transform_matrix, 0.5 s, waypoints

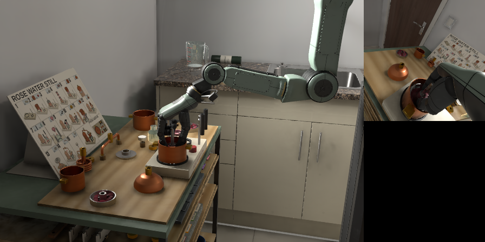R 524 167 958, 1 11 -99, 94 33 5, 11, tips 20 35 149, 21 77 150, 9 52 86, -14 50 75. Base. Camera 173 1445 1504, 23 -91 -33, -97 -24 1
matrix: -0.333 0.943 0.010 0.524 0.938 0.330 0.110 0.167 0.100 0.046 -0.994 0.958; gripper: 0.011; thumb: 0.020 0.035 0.149; index: 0.021 0.077 0.150; middle: 0.009 0.052 0.086; ring: -0.014 0.050 0.075
base: 0.000 0.000 0.000

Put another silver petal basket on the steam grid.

matrix: -0.333 0.943 0.011 0.524 0.938 0.330 0.110 0.167 0.100 0.046 -0.994 0.978; thumb: 0.019 0.035 0.149; index: 0.020 0.077 0.150; middle: 0.008 0.052 0.089; ring: -0.014 0.048 0.079
